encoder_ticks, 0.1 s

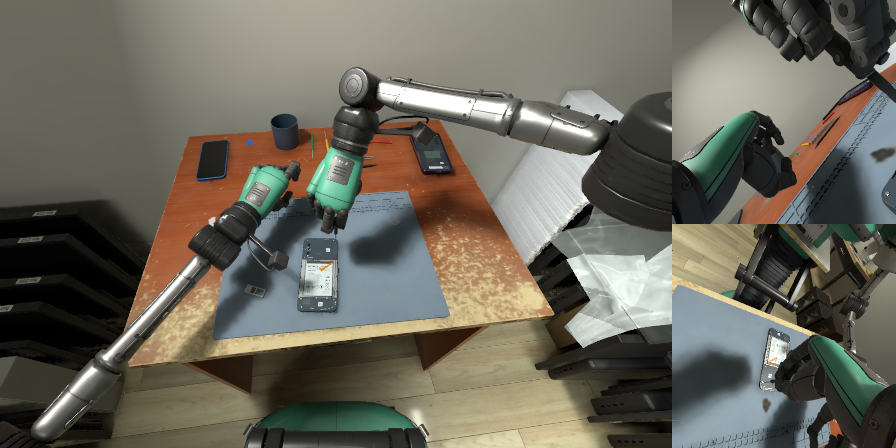R joints 92 19 -94 74 119 -87 -110, 464 -5 849, 10 7 -99, -94 34 -7, 0, tips 13 38 125, 21 48 122, 4 54 123, -9 33 67, -19 34 62. L joints 13 29 -27 104 -3 -8 23, 582 94 824, 73 -26 -63, -52 38 -76, 10, tips 17 -29 107, 18 -65 108, 6 -43 74, -10 -40 66, -21 -40 60. Torso joints 218. Base. Head 0 44. Camera 148 0 1259, 60 0 -80, 0 -100 0
3097,2268,977,2889,3401,1057,797,0,13,38,125,21,48,122,4,54,123,-9,33,67,-19,34,62,2198,2377,1745,3233,2009,1960,2308,10,17,-29,107,18,-65,108,6,-43,74,-10,-40,66,-21,-40,60,218,0,0,2048,2050,2548

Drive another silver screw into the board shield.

3097,2268,977,2889,3401,1057,796,0,11,46,122,20,47,122,5,49,120,-9,33,67,-18,34,63,2198,2377,1745,3233,2009,1960,2308,10,17,-28,107,18,-65,108,6,-43,74,-10,-40,65,-21,-40,60,218,0,0,2048,2050,2547
